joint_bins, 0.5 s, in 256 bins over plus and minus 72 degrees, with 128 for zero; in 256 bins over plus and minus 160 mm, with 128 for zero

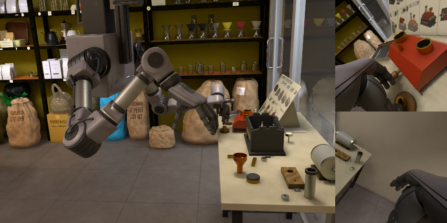R joints 26 51 125 51 -102 27, 490 -410 347, 0 0 -100, 100 1 0, 96, tips 15 -12 123, 26 105 124, 5 106 125, -16 106 122, -40 102 103. L joints 11 25 88 -12 -93 79, 458 538 66, 0 1 -100, -11 -99 -1, 40, tips 15 -19 124, 23 -74 125, 5 -74 125, -11 -40 66, -27 -37 60. Torso joints 478. Base. Camera 696 -1315 662, -29 92 -27, 96 29 -5

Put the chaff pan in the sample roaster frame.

128 128 128 128 128 128 255 128 128 128 128 128 128 128 128 128 128 128 128 128 128 128 118 159 120 165 162 107 106 128 128 128 128 128 128 128 128 128 128 128 128 128 128 128 128 128 128 128
